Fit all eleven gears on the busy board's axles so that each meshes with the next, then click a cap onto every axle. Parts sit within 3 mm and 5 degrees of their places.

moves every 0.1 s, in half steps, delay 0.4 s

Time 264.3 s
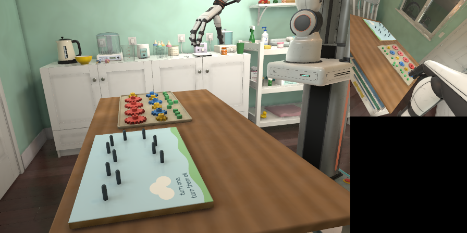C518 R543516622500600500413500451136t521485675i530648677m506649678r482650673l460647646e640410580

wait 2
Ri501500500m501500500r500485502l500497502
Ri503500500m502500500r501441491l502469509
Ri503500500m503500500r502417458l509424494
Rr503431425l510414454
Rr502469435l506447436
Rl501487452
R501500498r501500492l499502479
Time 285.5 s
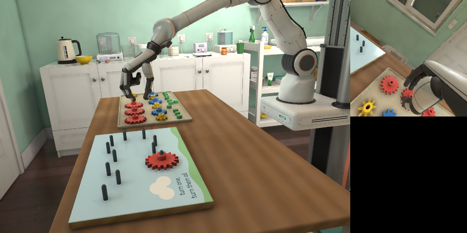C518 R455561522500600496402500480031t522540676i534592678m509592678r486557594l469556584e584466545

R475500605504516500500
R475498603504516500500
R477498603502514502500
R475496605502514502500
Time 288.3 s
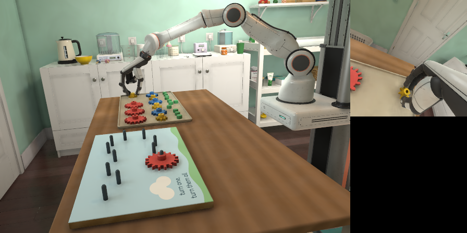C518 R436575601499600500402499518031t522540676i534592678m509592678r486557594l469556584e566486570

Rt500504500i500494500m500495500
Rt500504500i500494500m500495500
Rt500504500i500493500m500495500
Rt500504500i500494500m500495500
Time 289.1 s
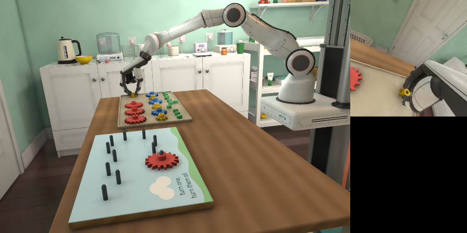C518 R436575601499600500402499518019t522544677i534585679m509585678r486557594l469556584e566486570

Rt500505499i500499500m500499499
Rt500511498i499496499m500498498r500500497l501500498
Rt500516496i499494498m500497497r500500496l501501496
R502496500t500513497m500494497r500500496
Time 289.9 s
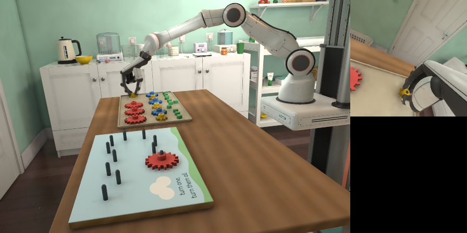C518 R436575601499600500402499518014t522547676i534582677m509581678r486557590l470557580e566486570

R515434441500492500500t499510497r500501496l500501497
R522456413500490500500r500501496l500501497
R525476397502488498500t499512497r499501496l500501497
R527488395502486498500t499513496i499495498m499492496r499501497
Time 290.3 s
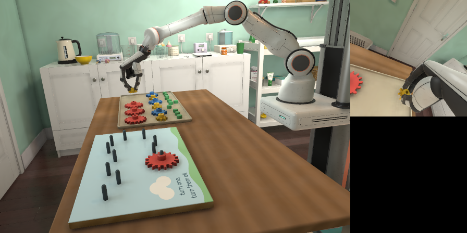C518 R437564599499600500401499517014t522546677i533581678m509580678r486558585l470558576e569482569

R527496395500486498500t500514496r499502498
R527498395498486498500t499512497i499496499
R525498395498486498500t499513496r500502499
R525498395498486500500t499514496i499495498
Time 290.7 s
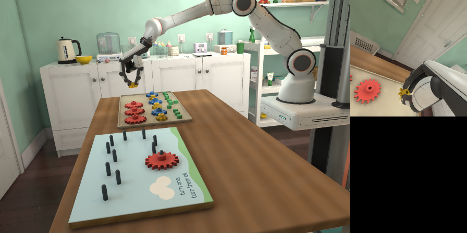C518 R441558578499600501400498508013t522546676i533581677m509580678r486559580l469560573e575474560

R527500397498484500500t499512497
R527498395498484498500t499513496
R527498395500484498500
R525498397500484498500t499514496i499496499
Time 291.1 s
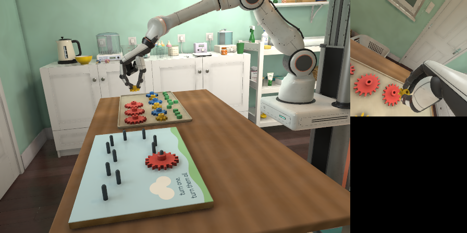C518 R446558555499600501400499498013t522546676i533581678m509580678r486561580l469560572e580469553

R527498397498484500500t499511497i500497499m500493497
R525496397498484500500t499513497i499496499m500492497
R525498397498484498500t499511497m500493497
R525500395498484498500t499510497i499497499
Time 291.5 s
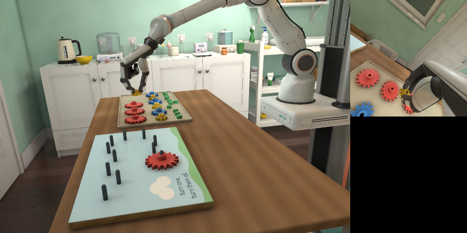C518 R452558532499600501401499486013t522546676i533581677m509580678r486561579l469560572e584466546

R525498399498484500500
R525498399498484500500t499509497
R525498397498484500500
R525498395498484500500
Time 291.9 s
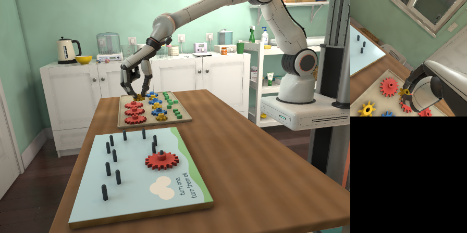C518 R457558509500600501403500474013t522546676i533581677m509580678r486561579l469560572e586465540

R527498397498486500500t499511497
R527498397498486500500t498509498i500498499m499494497
R525498399498484500500
R525498397498484498500t499511497i500497499m500493497
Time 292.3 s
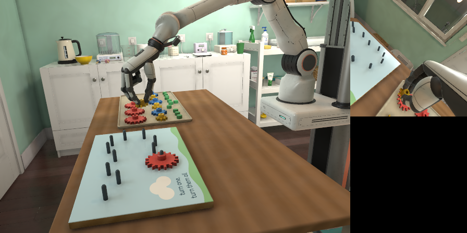C518 R462558486499600501407500462014t522546676i533581677m509580678r486561579l469560572e586466533

R525496397498486500500t499513496i499496499m500492496
R527498397498486500500
R525498399498486500500t500514496m499491496
R525498401498486500500
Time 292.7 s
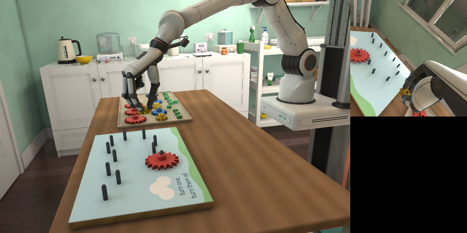C518 R467558462500600501412500452013t521546676i534581677m508580678r486561579l469560572e585469525

R525498401498488500500t499511497m500492496
R523498405498490500500t499512497
R520502421498492500500t499508498i500498499m500493497
R515506439496492500500t499510497i500497499
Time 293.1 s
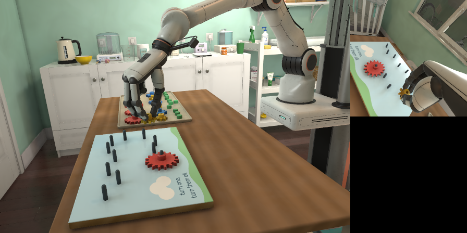C518 R472558440500600501418501443013t521547676i533581677m508580678r486561579l469560572e583474516

R510510463t499512497m499492497
R505512484498498502500t500514496i499496499m499491496
Rt499511497i499497499m500492496
Rt499508498i499498500m500493497
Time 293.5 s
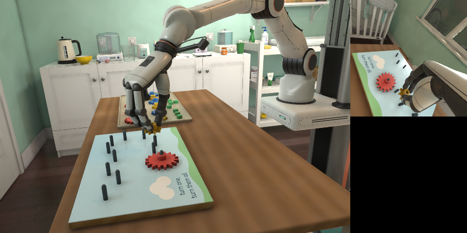C518 R477559421500600501422501437013t521546676i534581677m509580678r486561579l469560572e581481508

hold
hold
hold
hold
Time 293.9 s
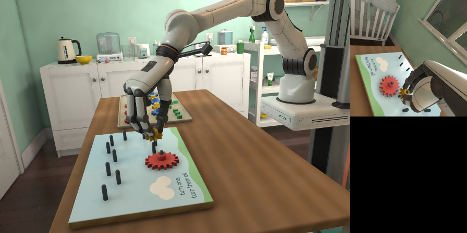C518 R477561419500600501423500437013t521546676i534581677m509580678r486561579l469560572e581482507

R500498502
R500498504
R500498504
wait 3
R502502502492498502500
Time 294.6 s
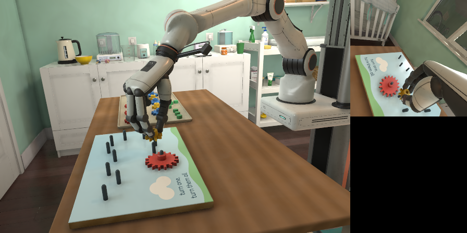C518 R477561419500600500423500437013t521546676i534581678m509580678r486561579l469560572e581482507

R502508502484496505500
R500510504488498505500t499510498i499497499
R500508504t499511497i499496498m500492496
R500510502t499510498i500497499m500493497
R500512504t499509497i500498499
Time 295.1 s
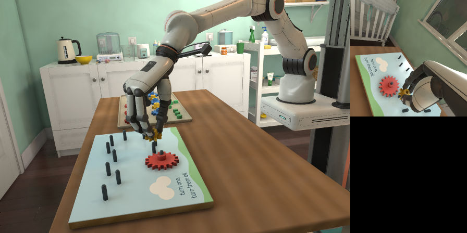C518 R477562419499600497423497436013t521546676i534581678m509580678r486561579l469560572e581480508

R502516504
R502518502
R502520500
R502520502
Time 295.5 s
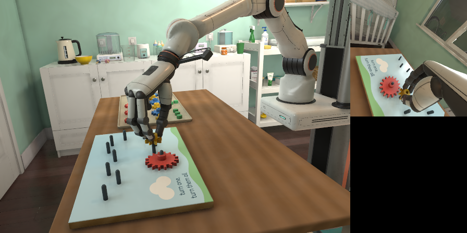C518 R477564419497600493424493436013t521546677i534581677m509580678r486561579l469560572e581480509

R502516502
R502512502
R502508502
R502506502
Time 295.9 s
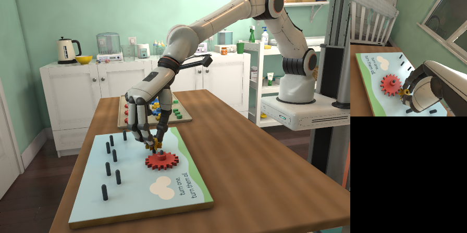C518 R476569419497600493424494436013t521546676i534581677m509580678r486561579l469560572e581481508

hold
hold
hold
Rt500505499i500499500m500496499
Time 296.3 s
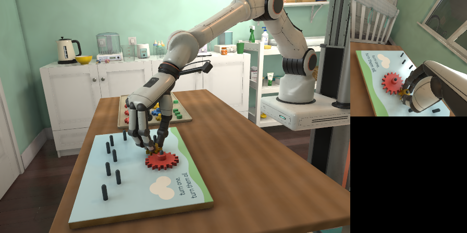C518 R477572419497600493424493436013t521546676i534581677m509580678r486561579l469560572e580482508

Rt500499500i500499500m500499500
Ri500501500m500501500
Rt500499500i500502500m500502500
Rt500498500i500503500m500503500
Rt500497500i500503500m500503500
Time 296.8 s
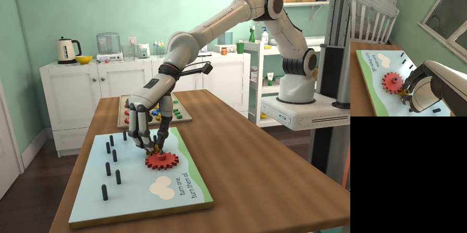C518 R477572419497600493424493436014t521545676i534581678m509581678r486561579l469560572e580482508

R500496502t500494500i500508500m500511499r500500504l501497503
Rt500497500r500499506l501497505
Rt500499500i500506500m500506500r500495507l501497508
Rt500501500r500497507
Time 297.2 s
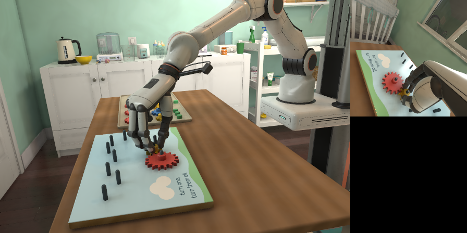C518 R477572419497600493424493436020t521543677i534584678m509584678r486561579l469560572e580482508

R502488502t500501500r500501505l501499504
R502470502r500501505l500500503
R501454516r500500503
R498446542500504500500l500500502
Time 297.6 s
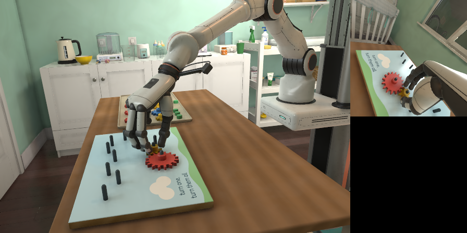C518 R476572419497600493424493436031t521540677i534592678m509593678r486557588l470556580e580482508

R494456572500508500500r500499502l501500502
R493476594500510498500
R492492611502510498500
R492498613502512498500
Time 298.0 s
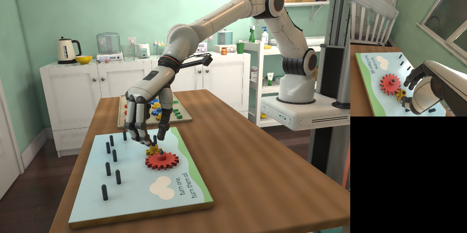C518 R476564423497600493423493437031t521540677i534592678m509593678r486558592l469556583e582478511

R492498613502514498500
R494500612502514498500
R494498610502512498500
R492498615504514498500
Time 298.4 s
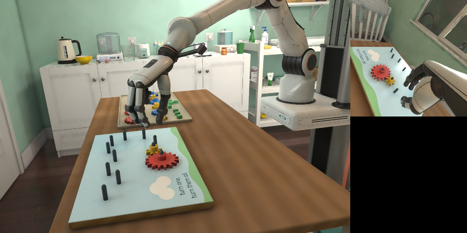C518 R474561445496600493418493443031t521540677i534592678m509593678r486557594l470555585e587469521

R490498615504514498500
R492498613504514498500
R492498613502516498500
R492498613502516498500
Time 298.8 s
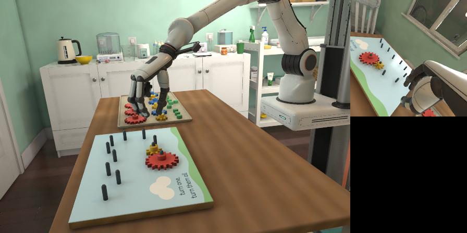C518 R473561469497600494412494452031t521540677i534592678m509593678r486557594l470555585e591464531

R492500613504514498500
R492500613504516498500
R492498613504516498500
R492498613504516498500
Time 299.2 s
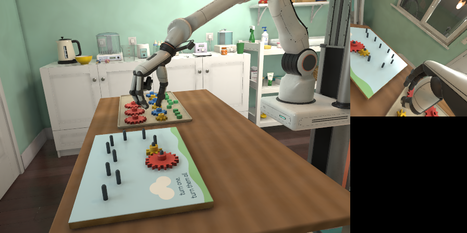C518 R471561493497600495407495462031t521540677i534592678m509593678r486557594l470555585e594460538

R492500613502516498500
R492498611502514500500
R490498613504514500500
R490498613504516500500
